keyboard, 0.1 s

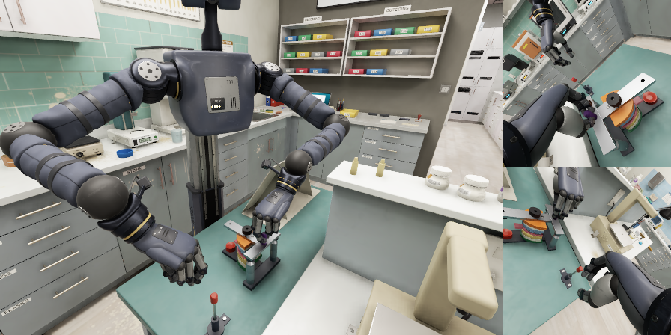R -137 393 351, 1 100 0, 100 -1 -1, 23, tips 15 28 124, 23 66 125, 6 66 125, -10 40 66, -21 39 60. L 38 427 519, -4 100 -8, 71 9 70, 5, tips 16 -36 123, 25 -57 125, 6 -56 125, -10 -43 56, -22 -42 51. Base. Camera 566, 0 39 92, 100 -1 0

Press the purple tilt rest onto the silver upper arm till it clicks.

L> d1 f2 x5
